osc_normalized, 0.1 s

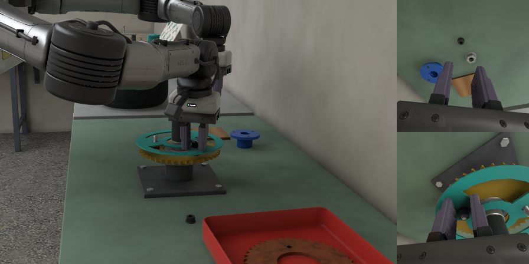R 486 -193 107, 2 7 -100, -96 27 0, 23. L 534 45 162, 0 0 -100, -93 38 0, 30. Base. Camera 419 -1238 418, 7 96 -27, 100 -6 3

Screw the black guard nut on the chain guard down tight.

[0.014, -0.002, -0.001, 0.000, 0.002, 0.267, 0.51, 0.000, 0.000, 0.000, 0.000, 0.000, 0.000, 0.37, 0.000, 0.000, 0.000]
